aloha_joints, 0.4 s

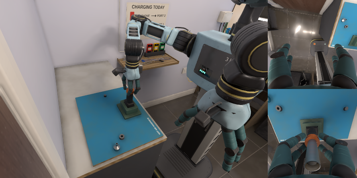R joints 110 64 -109 123 -83 85 -23, 400 -231 157, 0 0 -100, -18 -98 1, 33, tips 19 -25 131, 19 24 131, -19 24 131, -19 -24 131. L joints 123 43 -103 98 -65 97 -36, 457 175 303, 0 0 -100, 0 -100 0, 112, tips 19 66 131, 19 -66 131, -19 -66 131, -19 66 131. Torso joints 671. Base. Camera 729 237 586, -48 -64 -59, -83 55 7
[2.151, 0.752, -1.791, 1.711, -1.132, 1.696, -0.630, 1.00, 0.019, 0.066, 0.131, 0.019, -0.066, 0.131, -0.019, -0.066, 0.131, -0.019, 0.066, 0.131, 1.923, 1.111, -1.896, 2.142, -1.448, 1.486, -0.394, 0.29, 0.019, -0.025, 0.131, 0.019, 0.024, 0.131, -0.019, 0.024, 0.131, -0.019, -0.024, 0.131, 0.671, 0.000, 0.000, 0.000]

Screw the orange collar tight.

[2.151, 0.752, -1.791, 1.711, -1.132, 1.696, -0.630, 1.00, 0.019, 0.066, 0.131, 0.019, -0.066, 0.131, -0.019, -0.066, 0.131, -0.019, 0.066, 0.131, 1.905, 1.118, -1.875, 2.146, -1.453, 1.493, -1.377, 0.29, 0.019, -0.025, 0.131, 0.019, 0.024, 0.131, -0.019, 0.024, 0.131, -0.019, -0.024, 0.131, 0.671, 0.000, 0.000, 0.000]
